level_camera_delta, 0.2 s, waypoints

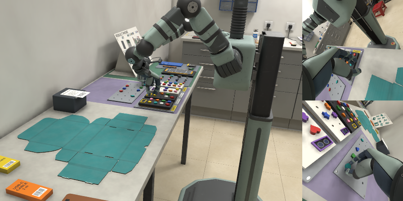R -24 544 1674, 1 100 -1, -29 0 -96, 6, tips 13 25 104, 13 51 105, 6 36 57, -8 34 51. L 21 442 1235, 1 100 0, -73 0 -68, 21, tips 12 -23 105, 20 -56 105, 5 -56 106, -8 -34 55. Base. Camera 557, 1 36 93, 100 -4 0

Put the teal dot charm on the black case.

R502485495500500500494t501505499i500495498m500500498r500500499 L500500500500500500501t500500500i500500500m500500500r500500500 B500500500
